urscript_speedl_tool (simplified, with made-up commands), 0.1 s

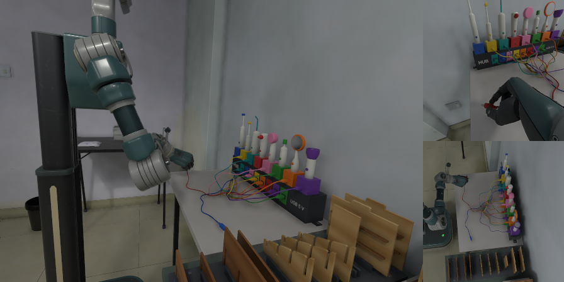R -98 303 982, 19 74 65, 97 -5 -23, 1, tips 16 35 124, 16 57 126, 7 44 68, -10 40 60, -21 40 55. Base. Camera 355, 1 17 99, 100 -6 0

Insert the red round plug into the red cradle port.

speedl(in_tool([0.166, 0.145, -0.051, -0.51, 0.17, 0.35]), a=5)
rq_move(255)
set_thumb([0.000, 0.000, 0.000])
set_index([0.000, 0.000, 0.000])
set_middle([0.000, 0.000, 0.000])
set_ring([0.000, 0.010, -0.004])
set_little([0.000, 0.000, 0.000])
set_base([0.000, 0.000, 0.00])
